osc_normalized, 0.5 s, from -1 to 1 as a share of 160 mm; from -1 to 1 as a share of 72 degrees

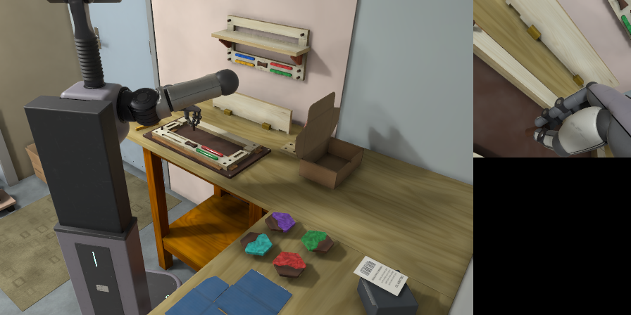R 412 -213 972, 4 -5 -100, 74 -67 7, 2, tips 13 30 104, 20 42 105, 5 47 105, -8 36 47. Base. Camera -1026 -652 1728, 84 14 -53, 17 -98 1

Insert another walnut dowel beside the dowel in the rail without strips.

[0.044, 0.794, -0.014, 0.000, -0.002, 0.127, 1.00, -0.007, -0.004, 0.000, 0.000, 0.000, 0.000, 0.001, -0.011, -0.009, 0.000, 0.000, 0.000, 0.000, 0.000, 0.000]
